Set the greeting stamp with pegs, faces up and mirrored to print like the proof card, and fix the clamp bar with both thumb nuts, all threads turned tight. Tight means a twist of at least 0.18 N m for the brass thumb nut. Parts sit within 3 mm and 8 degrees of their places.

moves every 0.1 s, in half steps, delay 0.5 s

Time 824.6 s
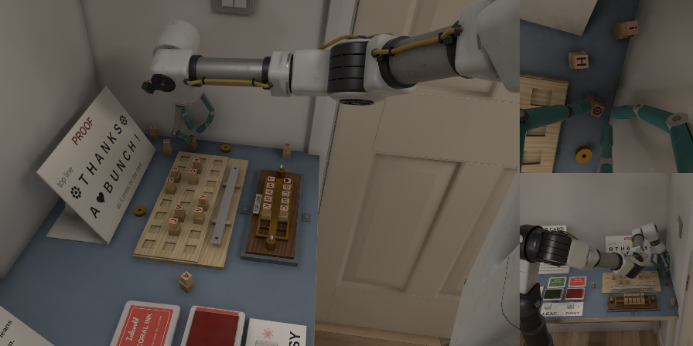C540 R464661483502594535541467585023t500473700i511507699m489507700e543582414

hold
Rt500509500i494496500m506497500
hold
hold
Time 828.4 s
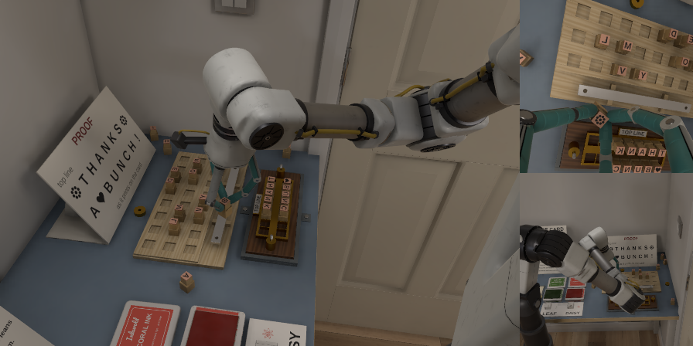C540 R490643399493597523543482589009t500481700i505504699m493503699e578600407

R502562493e525502495
R500554497e521500498
R502534499
hold
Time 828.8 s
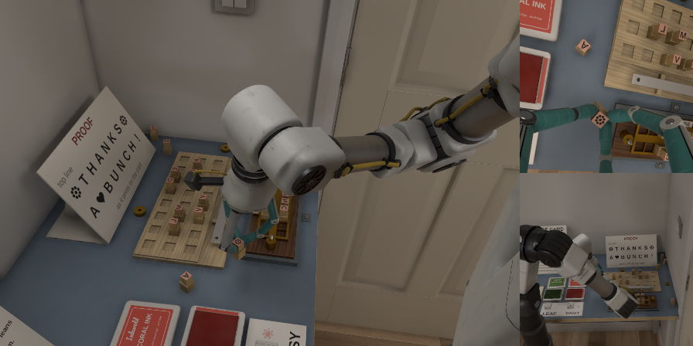C540 R496647378491597521543485589009t500481700i505504699m493503699e580605401

hold
R500498497
hold
hold
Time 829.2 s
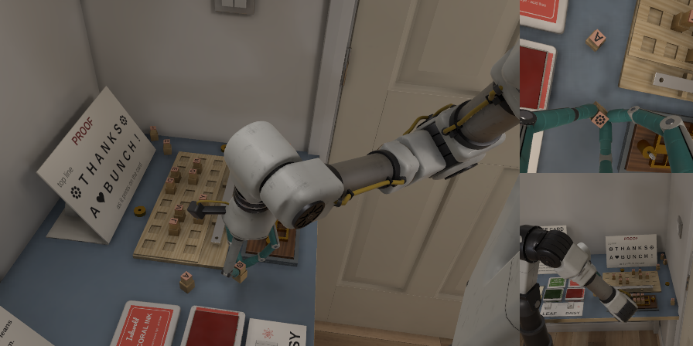C540 R497660376492598519543486589009t500481700i505504699m493503699e584606399

R499504498
R499510498502498499500
R499516498
R497514497
R499510498
R500504497
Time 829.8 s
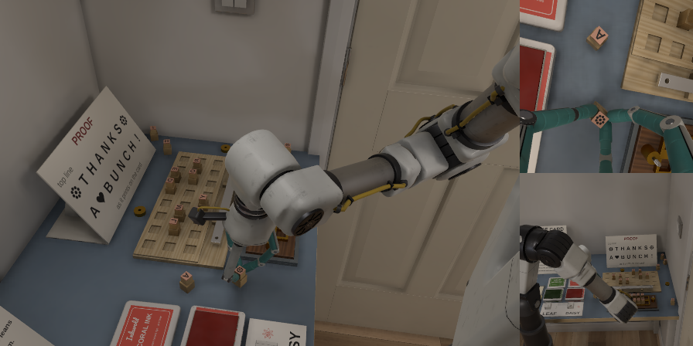C540 R497661376492598519543486589009t500481700i505504699m493503699e584606399

hold
hold
Rt500489500i507504500m495503500
Rt500487500i511506500m491505500
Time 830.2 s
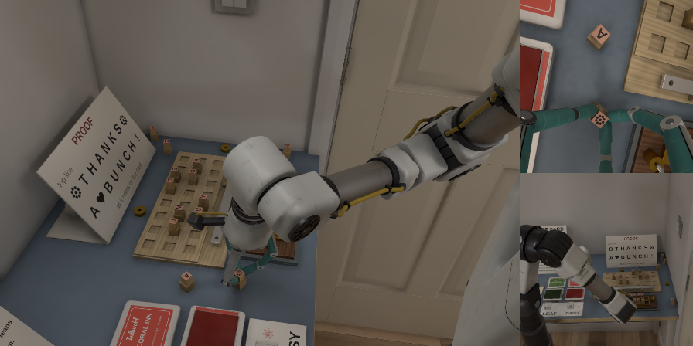C540 R496664376492598520542485590009t500481700i505504699m493503699e584606398

Rt500488499i510506499m488507500
Rt500494500i506504500m495503501
Rt500502500i499499500m502500500
Rt500504501i497497501m506498501
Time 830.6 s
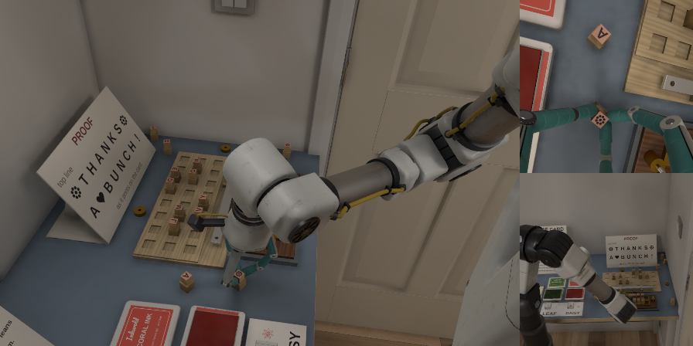C540 R497664376492598520542485590011t500480699i505504699m492503699e584606398

Rt500505500m505498500
Ri498498500
hold
hold
